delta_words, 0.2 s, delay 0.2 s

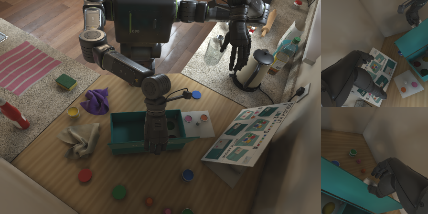R 79 703 286, 0 100 0, 13 0 -99, 28, tips 15 25 124, 21 68 125, 4 68 126, -12 69 122, -28 71 109. L 333 563 591, 2 98 -17, -13 17 98, 96, tips 15 12 123, 21 -106 124, 4 -106 125, -13 -107 122, -28 -104 102. Base. Camera 988, 10 85 52, 99 -12 0

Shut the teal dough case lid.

R left 3 up 6 away 27 tipnear 3 tipright 1 close 1t500500500i500500500m499500500r500500500l500500500 L right 0
